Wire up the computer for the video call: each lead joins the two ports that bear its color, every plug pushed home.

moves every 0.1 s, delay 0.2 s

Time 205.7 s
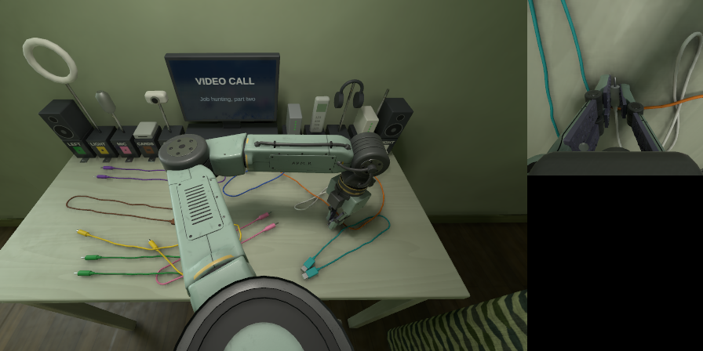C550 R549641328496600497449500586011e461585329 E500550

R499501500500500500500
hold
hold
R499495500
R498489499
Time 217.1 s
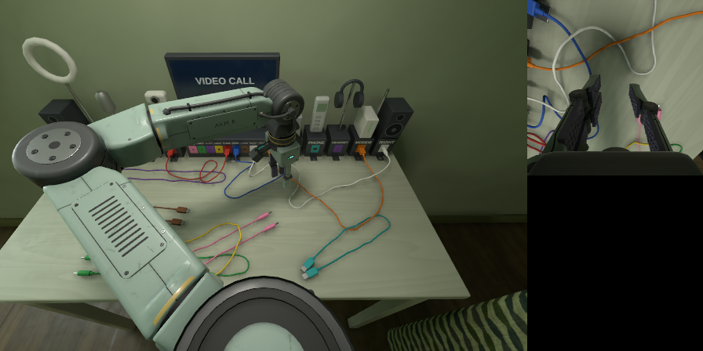C550 R515624352507600503536500407038e432560305 E500550

R522500476499540501500e510506513
R522501476500540500500e511507513
R521501476500540500500e512506513
R522501475499541500500e515505515
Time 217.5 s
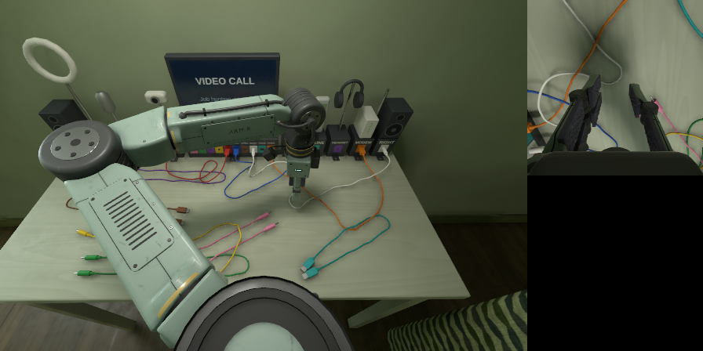C550 R524625341506600499478500403038e436563309 E500550

R521501476499540500500e515505515
R522501476500540500500e519506517
R522500476500540500500e520505517
R523501475500541500500e523505518
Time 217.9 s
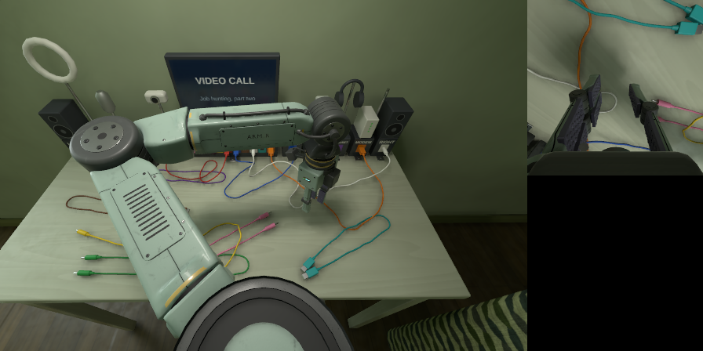C550 R533625331504600495427500432038e442565315 E500550

R522501475500540500500e526505518
R523501474500540500500e528503518
R524501473500540500500
R525500473500540500500
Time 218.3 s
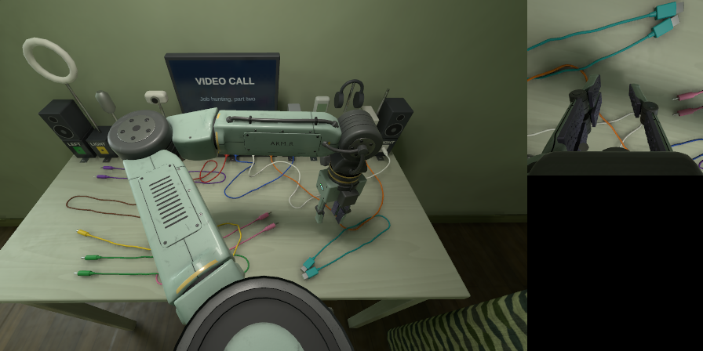C550 R543625321501600494401500484038e452567323 E500550

R526500472500539500500
R528501469499539500500e542502517
R528501468499537500500e546498514
R530501467500535500500
